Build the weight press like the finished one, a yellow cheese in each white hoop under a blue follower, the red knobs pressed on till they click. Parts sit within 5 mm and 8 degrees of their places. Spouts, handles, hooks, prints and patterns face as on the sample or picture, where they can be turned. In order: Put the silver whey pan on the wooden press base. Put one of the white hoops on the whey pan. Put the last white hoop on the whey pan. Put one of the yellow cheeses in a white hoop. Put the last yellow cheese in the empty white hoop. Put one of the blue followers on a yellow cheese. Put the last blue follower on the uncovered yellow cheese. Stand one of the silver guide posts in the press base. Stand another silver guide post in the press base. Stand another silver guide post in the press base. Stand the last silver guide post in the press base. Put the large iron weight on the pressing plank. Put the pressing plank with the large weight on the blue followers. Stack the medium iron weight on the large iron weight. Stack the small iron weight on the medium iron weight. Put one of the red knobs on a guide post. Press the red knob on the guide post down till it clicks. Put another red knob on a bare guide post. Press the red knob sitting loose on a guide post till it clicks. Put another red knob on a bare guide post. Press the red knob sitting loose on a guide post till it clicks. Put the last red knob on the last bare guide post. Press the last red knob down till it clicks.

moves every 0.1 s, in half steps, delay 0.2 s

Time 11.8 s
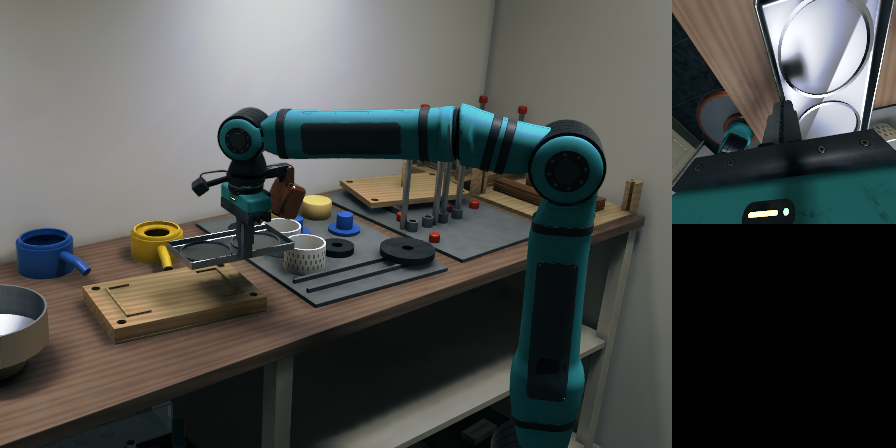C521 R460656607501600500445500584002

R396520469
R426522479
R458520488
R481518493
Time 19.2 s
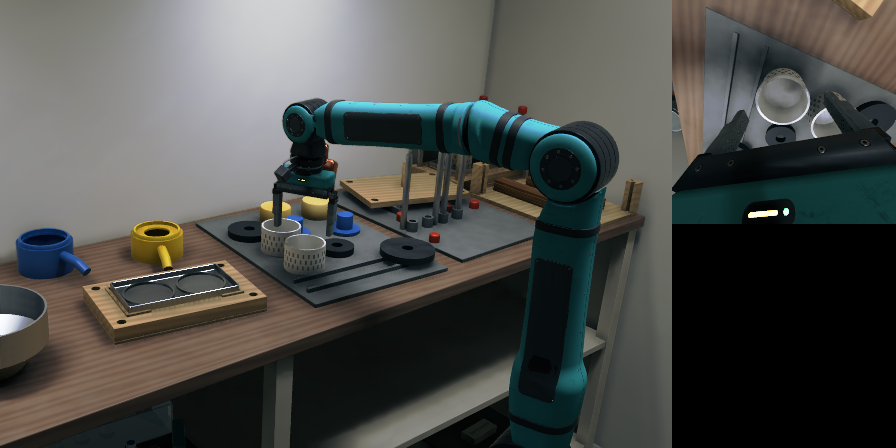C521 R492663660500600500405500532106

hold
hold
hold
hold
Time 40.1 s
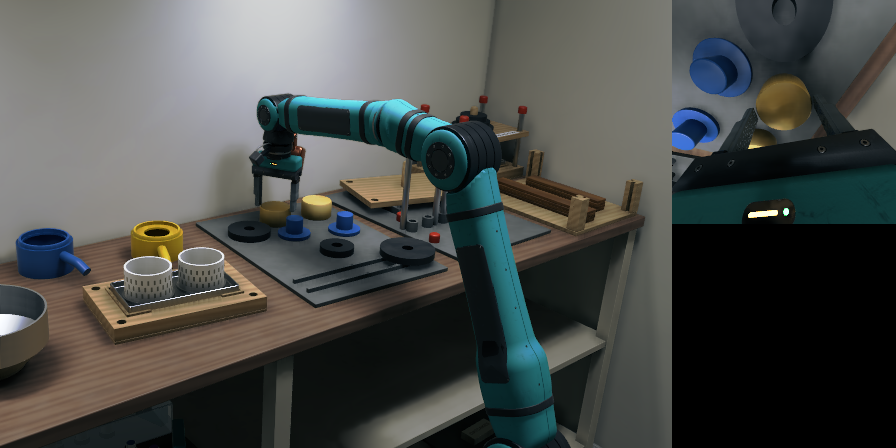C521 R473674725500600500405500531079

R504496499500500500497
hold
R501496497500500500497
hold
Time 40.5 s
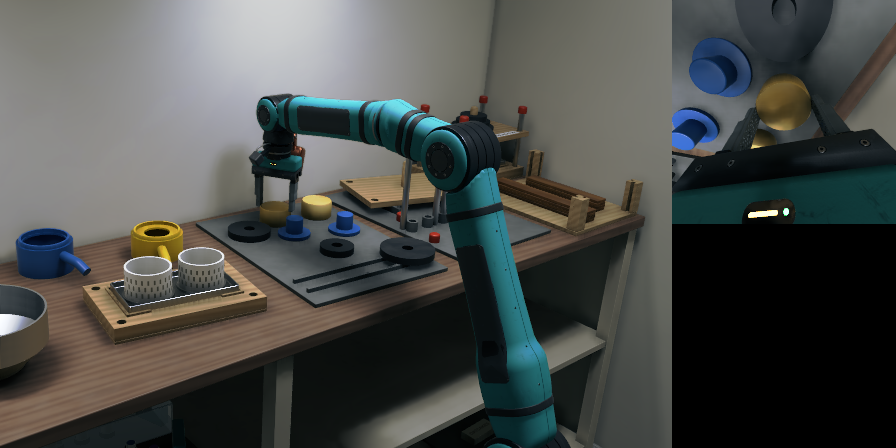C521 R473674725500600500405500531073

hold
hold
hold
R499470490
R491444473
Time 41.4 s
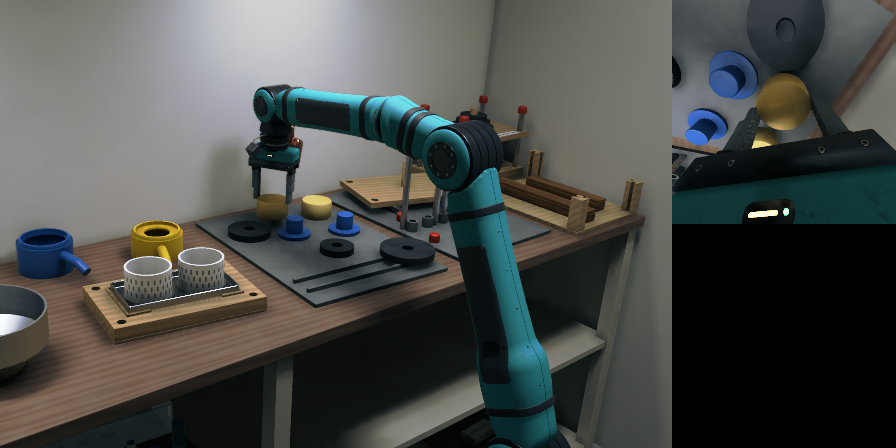C521 R470665718500600500405500531071

R447446370
R447452370
R446454368
R446458366
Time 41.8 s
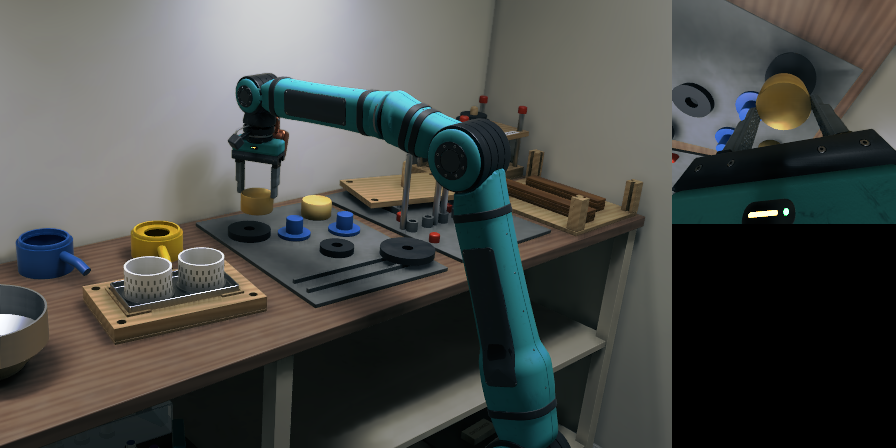C521 R461657698500600500405500531071

R446460366
R445462364
R445466364
R445468364
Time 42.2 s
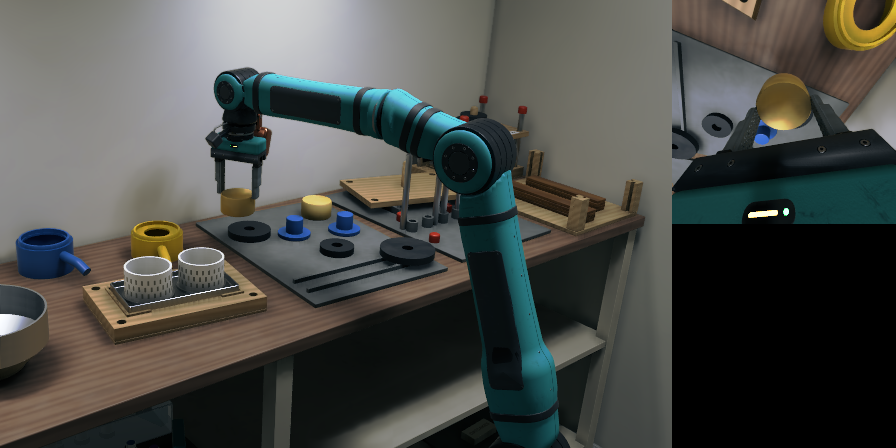C521 R452651678500600500405500531071

R445468364
R445470364
R444472362
R444476362
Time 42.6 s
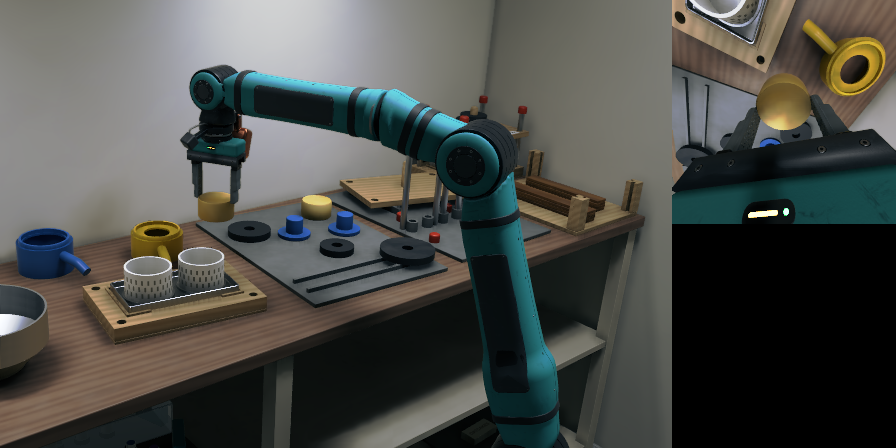C521 R443647656500600501405500531071

R444480362
R444482362
R445486362
R444488362
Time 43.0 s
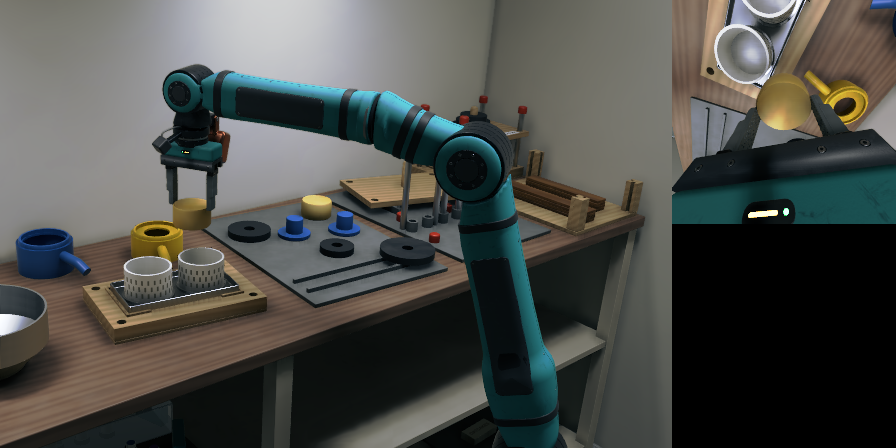C521 R434644635500600500405500531071

R446498368
R452506379
R463514405
R474518433
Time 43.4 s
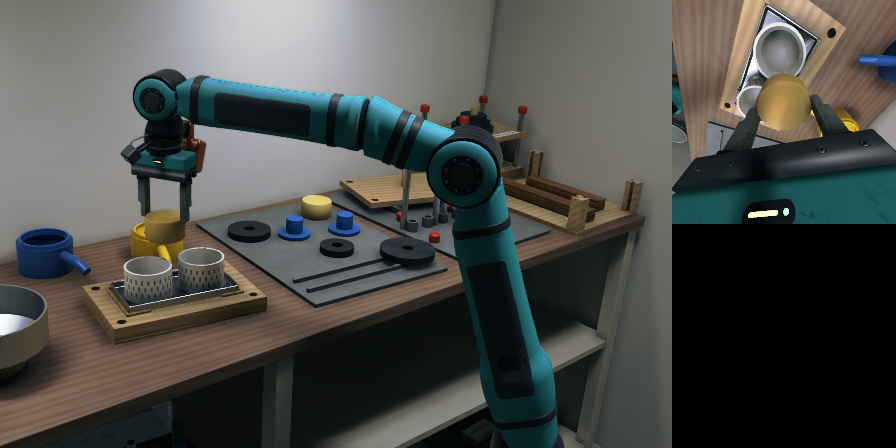C521 R425643614500600501405500531071

R485520461
R494516481
R499510492
hold
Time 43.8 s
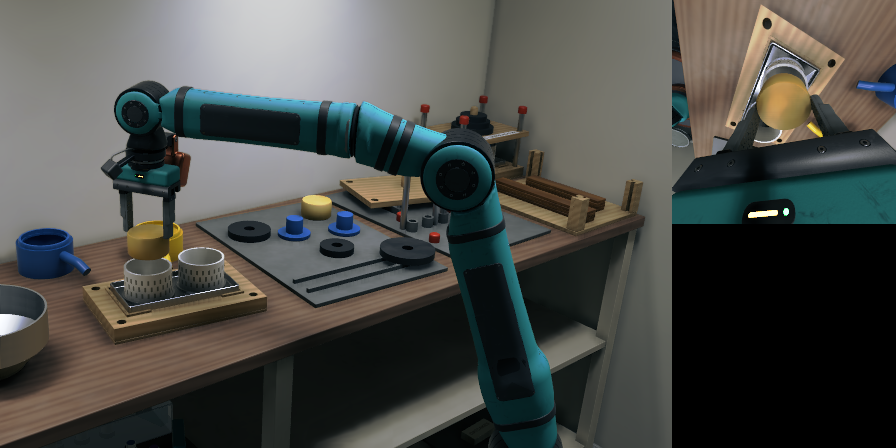C521 R421647605500600500405500531071

hold
hold
hold
R504516501
R504536501
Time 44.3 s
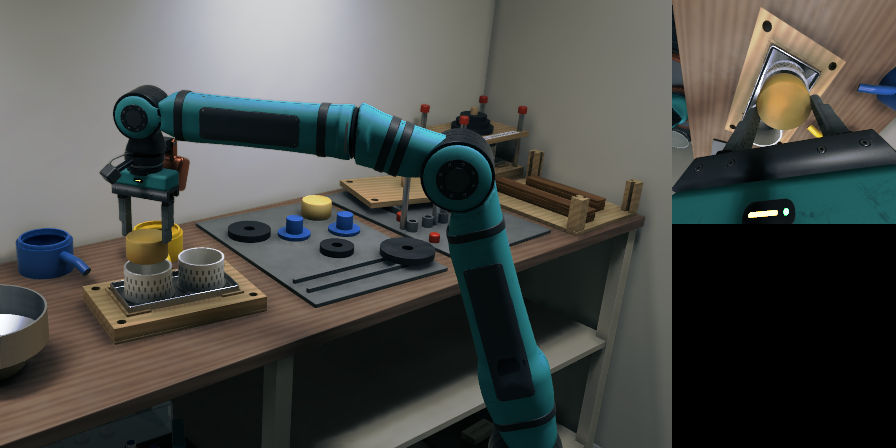C521 R421648605500600500405500531071

R504554501
R502558499
R502554499
R502546499
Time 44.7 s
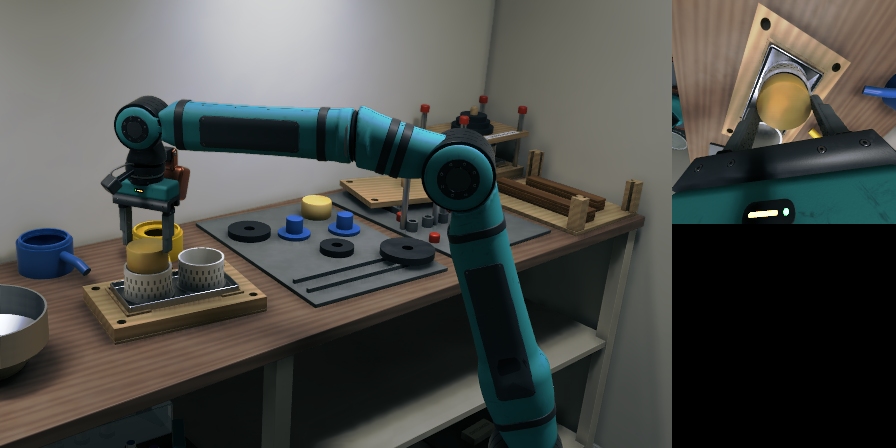C521 R421655605500600500405500531071

R504530499
hold
hold
hold
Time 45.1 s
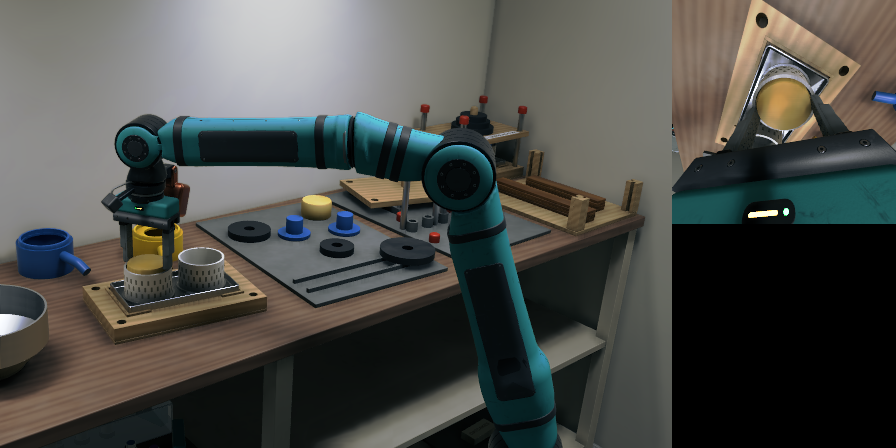C521 R421662605500600500405500531071

R502496499
hold
R502496499500500500514
hold
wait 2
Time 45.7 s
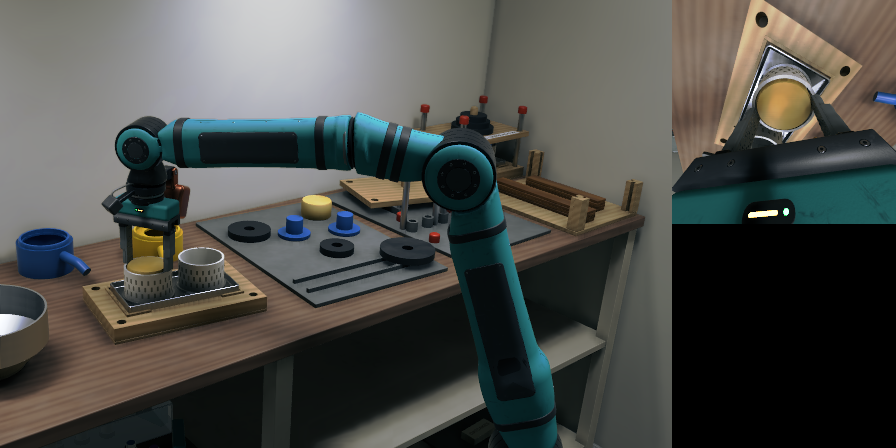C521 R421662605500600500405500531085

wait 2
R511478515
R524462536
R541452569
R556458595
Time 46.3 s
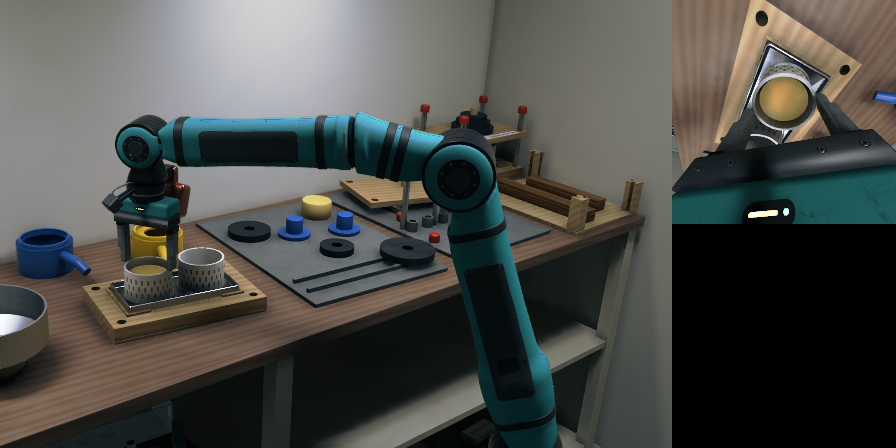C521 R422660607500600500405500531085

R566468613
R573474621
R576480623
R574484625502500499503
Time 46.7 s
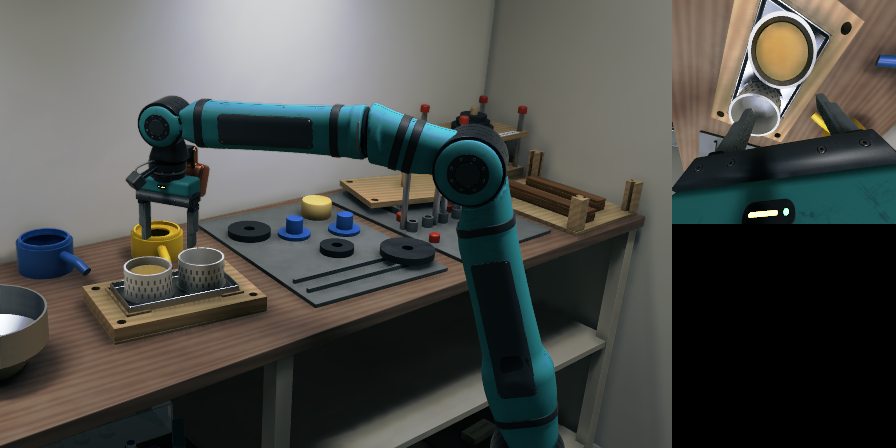C521 R431654624500600500405500531085

R574488625
R575490627
R575494627
R575496627
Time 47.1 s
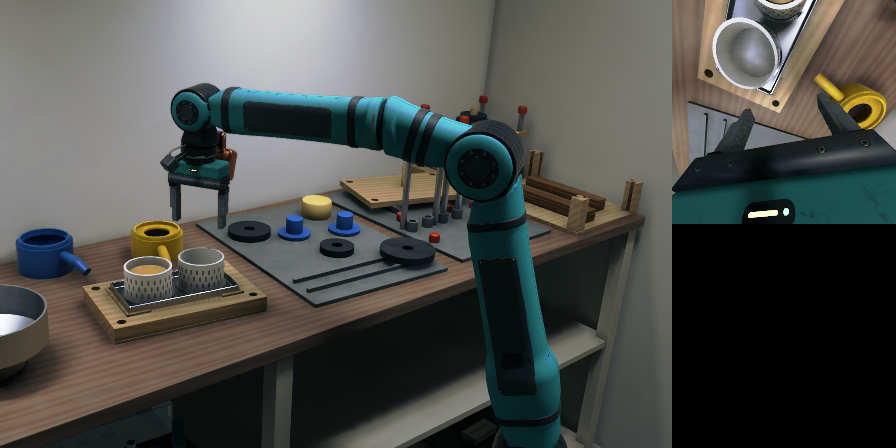C521 R443652644500600500405500531088

R575496627
R575496627501500502503
R575498627
R575500627502500499505
